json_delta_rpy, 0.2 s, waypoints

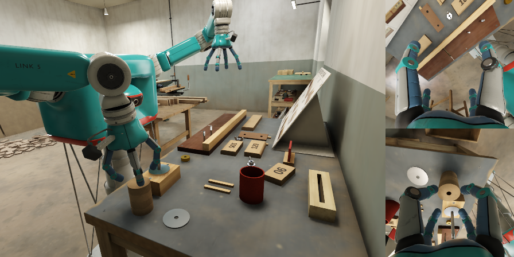R 376 -320 98, -2 18 -98, -73 67 13, 59, tips 0 -37 123, 35 0 123, 0 35 123, -35 0 123. L 420 241 291, -1 1 -100, 0 -100 -1, 126, tips 0 73 123, 73 0 123, 0 -73 123, -73 0 123. Base. Camera 660 -649 319, -38 87 -30, 92 39 -5

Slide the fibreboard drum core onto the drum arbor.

{"right": {"position": {"x": 0.0, "y": 0.0, "z": -30.0}, "rotation": {"roll": 0.0, "pitch": -0.2, "yaw": -0.5}, "grip": 0.44, "thumb": {"thumb_x": 0.0, "thumb_y": -1.0, "thumb_z": 1.0}, "index": {"index_x": 3.0, "index_y": 0.0, "index_z": 1.0}, "middle": {"middle_x": 0.0, "middle_y": 3.0, "middle_z": 1.0}, "ring": {"ring_x": -3.0, "ring_y": 0.0, "ring_z": 1.0}}, "left": {"position": {"x": 0.0, "y": 0.1, "z": 0.0}, "rotation": {"roll": -0.4, "pitch": -0.2, "yaw": 0.0}}, "base": {"forward": 0.1, "left": 0.0, "turn_left": 0.0}}
